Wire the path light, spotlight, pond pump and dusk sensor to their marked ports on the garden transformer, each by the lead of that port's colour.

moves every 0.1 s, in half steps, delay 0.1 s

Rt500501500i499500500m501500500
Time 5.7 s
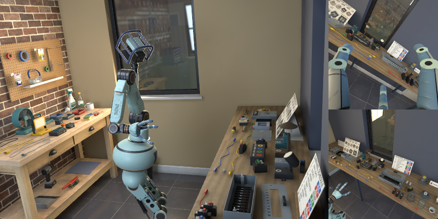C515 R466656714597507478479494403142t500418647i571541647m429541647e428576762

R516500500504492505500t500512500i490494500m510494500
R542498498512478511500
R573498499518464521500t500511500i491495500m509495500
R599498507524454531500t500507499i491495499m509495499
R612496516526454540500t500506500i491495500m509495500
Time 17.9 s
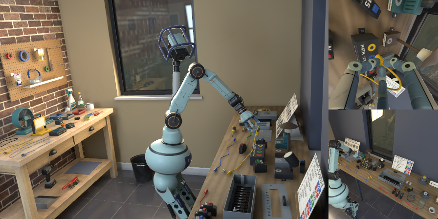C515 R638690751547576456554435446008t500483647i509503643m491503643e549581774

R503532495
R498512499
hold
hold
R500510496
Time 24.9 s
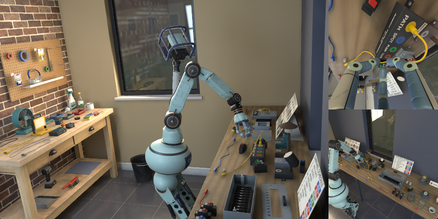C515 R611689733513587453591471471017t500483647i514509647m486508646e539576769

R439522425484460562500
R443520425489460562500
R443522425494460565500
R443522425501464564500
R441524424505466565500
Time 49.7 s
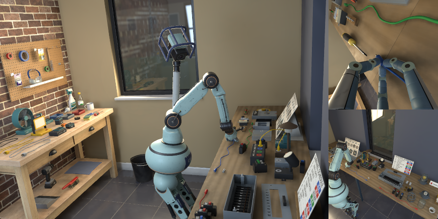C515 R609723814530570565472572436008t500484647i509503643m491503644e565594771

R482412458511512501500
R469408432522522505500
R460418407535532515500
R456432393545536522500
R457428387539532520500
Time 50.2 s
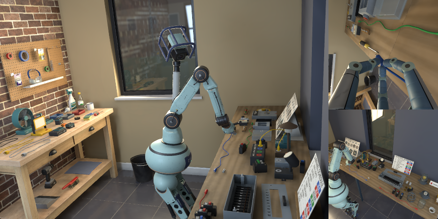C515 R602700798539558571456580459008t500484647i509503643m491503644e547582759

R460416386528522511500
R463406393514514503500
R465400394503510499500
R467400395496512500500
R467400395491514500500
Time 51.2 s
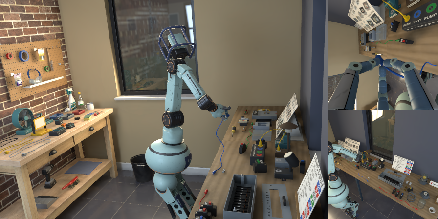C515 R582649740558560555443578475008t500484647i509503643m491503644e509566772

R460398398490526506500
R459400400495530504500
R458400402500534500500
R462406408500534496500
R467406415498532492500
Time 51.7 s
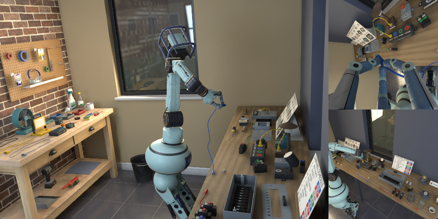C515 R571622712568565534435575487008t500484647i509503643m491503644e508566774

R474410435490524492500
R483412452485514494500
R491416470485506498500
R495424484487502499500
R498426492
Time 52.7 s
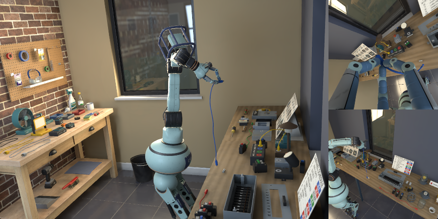C515 R569584695578561514441579485008t500484647i509503643m491503644e509566769

R543492471502500483500
R537494475501502489500
R528490483502502492500
R522486485502500492500
R528482479501500489500
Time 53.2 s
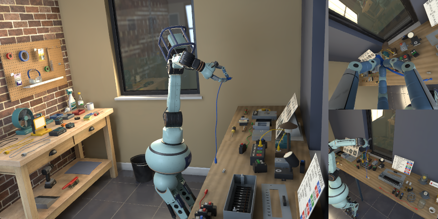C515 R579580689585551515450586487008t500484647i509503643m491503644e510568762

R538484473502500485500
R543488471505502482500
R541490470508504482500
R533494477509502484500
R520496484507500488500
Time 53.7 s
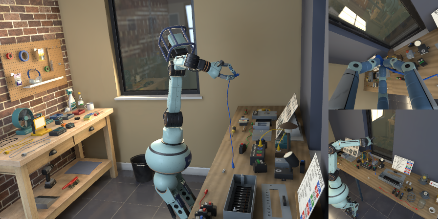C515 R589577681591538516463592491008t500484647i509503643m491503644e512570753

R509498491
hold
hold
hold
hold
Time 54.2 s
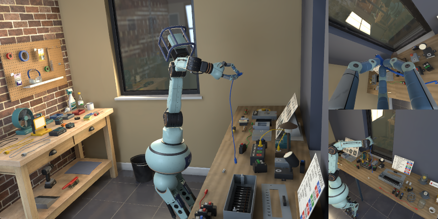C515 R591576680592534517466594493008t500484647i509503643m491503644e513570752

hold
hold
hold
hold
hold
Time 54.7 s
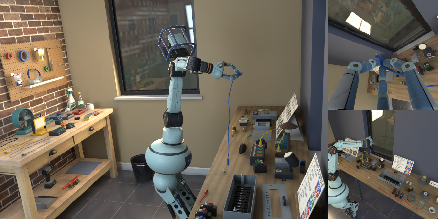C515 R591576680592534517466594493008t500484647i509503643m491503644e513570752

hold
hold
hold
hold
hold
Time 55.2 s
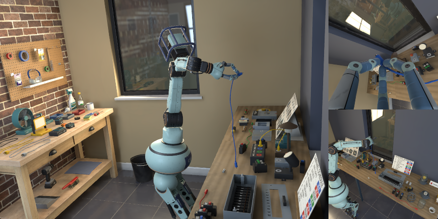C515 R591576680592534517466594493008t500484647i509503643m491503644e513570752

R502518501
R504538505
R508558511
R510572519
R514580533
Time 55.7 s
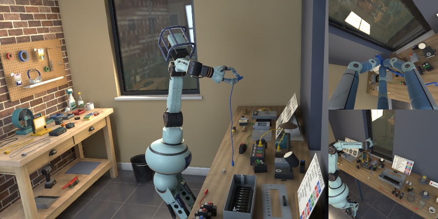C515 R592586681593534517467594494008t500484647i509503643m491503644e513569756

R520584547
R523580558
R522574564501498503500
R523570570497494510500
R526566569493488521500
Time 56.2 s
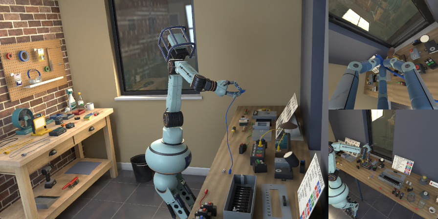C515 R598608696592535518466594493008t500484647i509503643m491503644e511567766

R528564566483480534500
R528564561473472545500
R528560552462470548500
R529554543457470545500
R528552541454470541500
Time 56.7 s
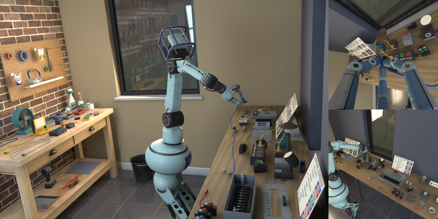C515 R606628714565573522439567458008t500484647i509503643m491503644e512567768

R530552537454470538500
R530552533452468533500
R529552530450466529500
R528554527449466527500
R528556527447464526500
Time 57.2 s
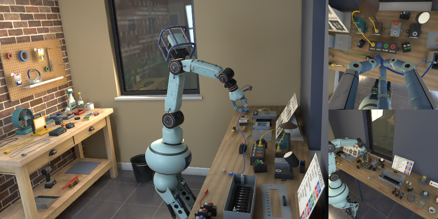C515 R612642722537593501443524422008t500484647i509503643m491503644e517568767

R529554525447462521500
R529554525449458518500
R529556525450456516500
R528558524453456515500
R528560524456452514500
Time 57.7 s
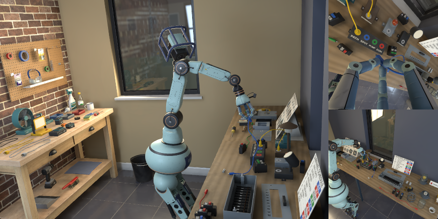C515 R620657728526591468477473406008t500484647i509503643m491503644e525570769

R529562525457448513500
R533566527459446512500
R535572528464446512500
R536582527467444514500
R536588522474448513500
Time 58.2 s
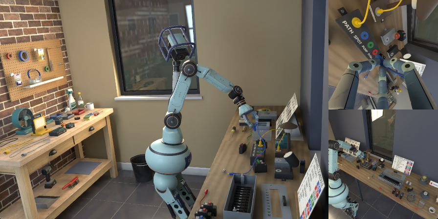C515 R629676735537579451527440424008t500484647i509503643m491503644e538575770

R529584509484464512500
R520574497491478509500
R513558493
R507542495
R502520496500500500500
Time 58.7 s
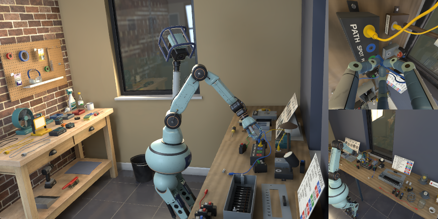C515 R635696737542577452549436441008t500484647i509503643m491503644e551583769

R501506498
hold
hold
R499506502
R499514502
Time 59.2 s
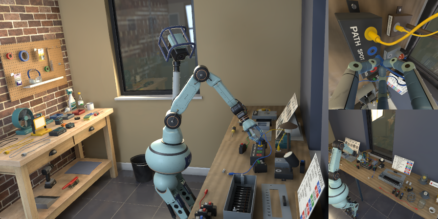C515 R635698736542577452549436441008t500484647i509503643m491503644e552583769

R499516502
R499514502
R499510502
R501508498
R501508494
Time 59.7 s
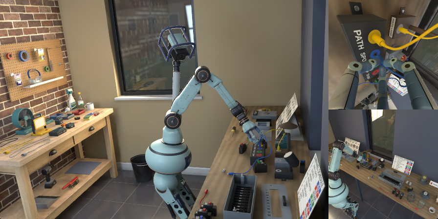C515 R635701737542577452549436441008t500484647i509503643m491503644e554585769

R501510494
R501510498
R499512502
R497514501506500506500
R499516502512500511500
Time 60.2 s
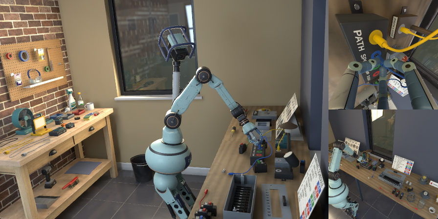C515 R635703736541578453549437440009t500484647i509506644m491505644e556586768

R500518500514500512500i490496494
R500522500514500512500i490494494m509495495
R500524500512500511500i490492494
R500528500509498509500i490494495m509495496
R500530500i491495496
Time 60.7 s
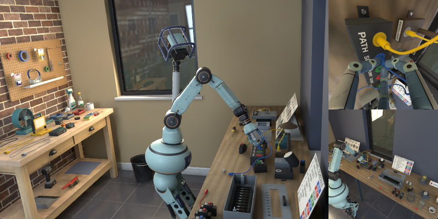C515 R635705737535585461554447434011t500484647i510508644m491508644e556586766

R500534500
hold
R502532496
hold
hold
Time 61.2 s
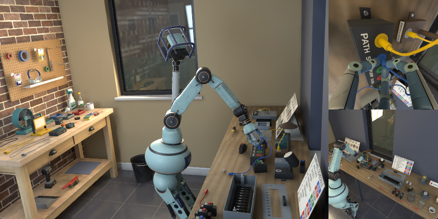C515 R634706737535585461554447435014t500484647i510510644m491510644e556586767

R503518495
R504506493
R504498493
R503494495
R502492496
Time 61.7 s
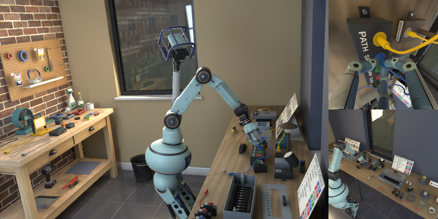C515 R635704736534586462555449434009t500484647i511505644m492505644e555586766

R501492498i491498496m507499497
Ri492499497
Ri493499498m506499498
Ri494499498
hold
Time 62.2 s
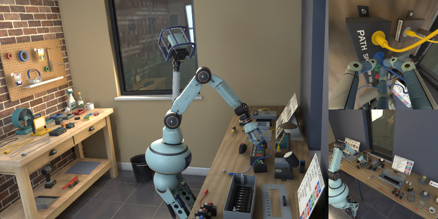C515 R635704736534586462555449434008t500484647i510503645m492503645e555586766

Ri504506502m494506502
Ri505507503m492507503
Ri505508503m492508503
R499498502i503504501m496503501
R496494503i501500500m500500499
R493484508i499498499m501498499
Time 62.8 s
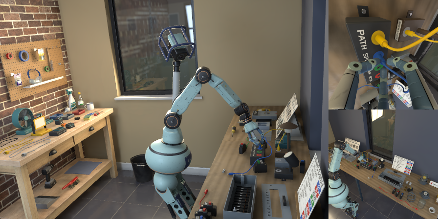C515 R635703736534586462555449434019t500484647i515510647m484510647e554585766

R489474512
R481456522
R475438529
R471426532
R469428531
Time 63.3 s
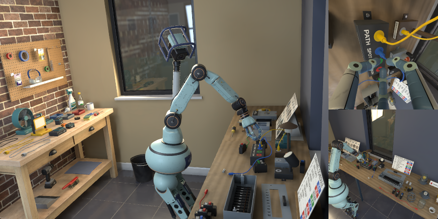C515 R630691742534586462555449434017t500483647i514508647m485508646e543577770

R479454521
hold
hold
hold
R501510523494488511500
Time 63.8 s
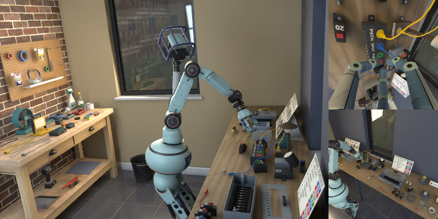C515 R627683745534586462555449434017t500483647i514508647m485508646e538575771

R501518544487472523500
R502524554483460532500
R502524554477452538500
R501522551475448541500
R502520547476448544500
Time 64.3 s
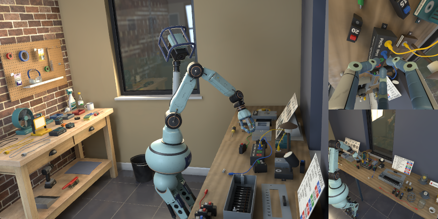C515 R627688757524588458585460465017t500483647i514508647m485508646e546579776

R501520544478448545500
R501520544479450546500
R502520542481450547500
R500522541482450549500
R501524539482450549500
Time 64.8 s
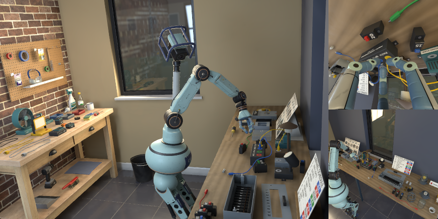C515 R627693769509586450599499516017t500483647i514508647m485508646e556586784

R501524539484450550500
R501526539487452552500
R501528539489454553500
R501532539489456553500
R502538542491458554500
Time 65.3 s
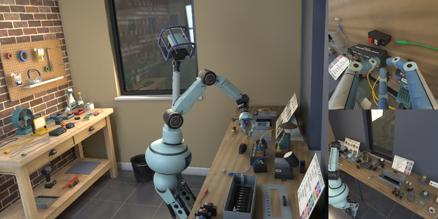C515 R626700779494579440570547554017t500483647i514508647m485508646e567599794

R502548542493458558500
R502552538494462556500
R500554532496474541500
R498550524497486521500
R499532511500494509500
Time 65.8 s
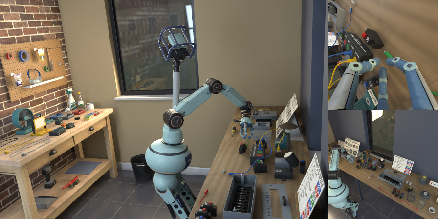C515 R626713789480570431522572566017t500483647i514508647m485508646e577617803

hold
R500500500
hold
hold
hold
R498512483500504500500
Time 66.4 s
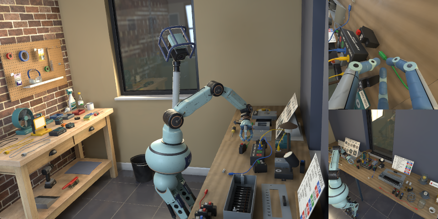C515 R626716790479569431520572567017t500483647i514508647m485508646e578618804

R493524467500510500500
R494528469
R495526479
R497520489
R498514495
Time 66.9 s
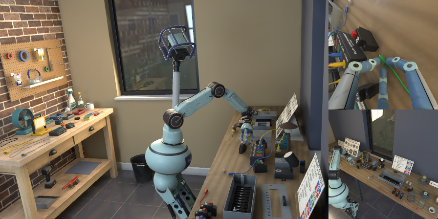C515 R625722784476569432522572566017t500483647i514508647m485508646e580621801

R499510497
R498508499
hold
R500502500
hold
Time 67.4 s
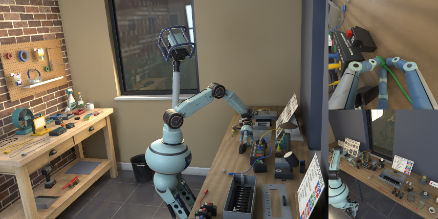C515 R625724784476569432523572566017t500483647i514508646m485508646e580622801

Ri500501500
Ri501501500m508496499
Ri493497500m515492491
Ri485492491m515492491
Ri485492491m515492490
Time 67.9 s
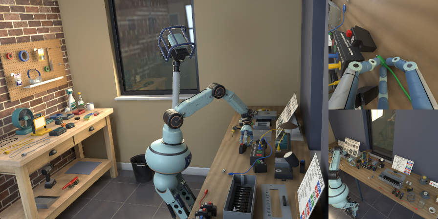C515 R625724784476569432522572566009t500483647i513507647m494503643e580622801

Rm514493489
Ri489497493m516495489
Rm515497490
Ri488499494
Ri487499494
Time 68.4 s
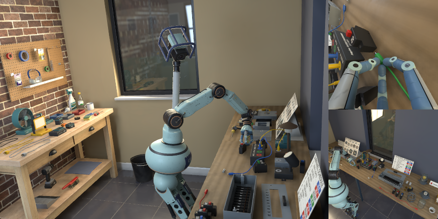C515 R625724784476569432523572566007t500483647i512501644m495500641e580622801

hold
hold
R500478500
R500452500
R498424499500496496500
R496400495500492496500
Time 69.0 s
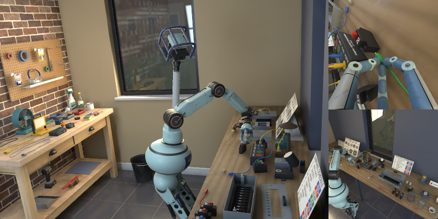C515 R625717784477570432523572566007t500483647i512502644m495500641e577614800

R491384484499488497500
R488376468496488500500
R481382451494490503500
R478390436490492506500
R473402421489494508500
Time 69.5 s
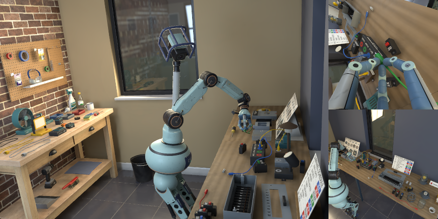C515 R621683773485567427515574565007t500483647i512502644m495500641e562593792

R471410411488496509500
R470412406487500511500
R469412407488502509500
R468414409489504508500
R469414407488506505500
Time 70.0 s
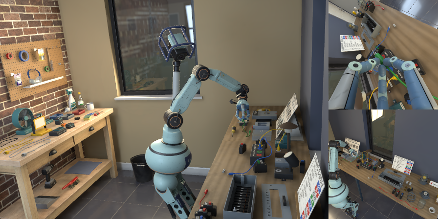C515 R613661751481560422509580559007t500483647i512502644m495500641e549581781

R470414406490510501500
R470418410491512500500
R473428421491512495500
R482444437497512494500
R508484461518512487500
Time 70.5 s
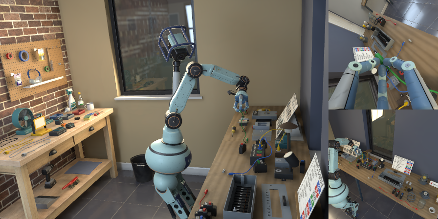C515 R605639727474554420515584552007t500483647i512502644m495500641e539575773

R533522477541512479500
R540542486555512475500
R531546490558510473500
R523546492559508468500
R520544493557510467500
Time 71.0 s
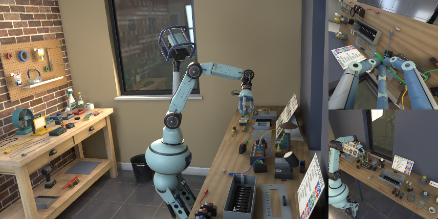C515 R613647723481587454537550579007t500483647i512502644m495500641e540576766

R517546494556514465500
R517548494555516462500
R515548494552520460500
R512550495547524460500
R513552498545528461500
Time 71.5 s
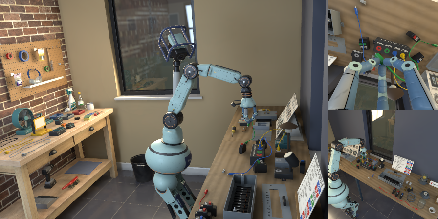C515 R619660722512599502558491581007t500483647i512502644m495500641e536575758

R514554499542534461500
R514556499536540463500
R516560500533544466500
R518562501527546472500
R520568502522546478500
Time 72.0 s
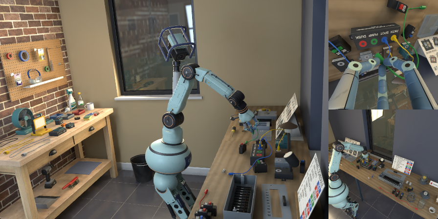C515 R624675722550584522570446546007t500483647i512502644m495500641e535576752

R526580503515544485500
R528586504511538492500
R520580504508522498500
R513562505503508499500
R505534503
